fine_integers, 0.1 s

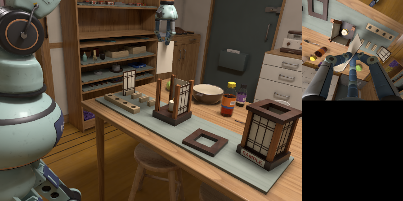R 499 243 348, 3 -4 -100, -39 92 -5, 0, tips 0 -10 147, 6 5 146, -6 4 146. Base. Camera 156 -765 510, 26 89 -38, 96 -26 6
49871,24336,34773,-6239,30607,-771,30,0,-976,14659,576,457,14598,-589,439,14643,0,0,0

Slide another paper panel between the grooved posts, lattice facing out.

50543,22712,34756,-8412,30093,-865,0,0,151,14093,-587,-347,13796,524,-462,13914,-8,4,0
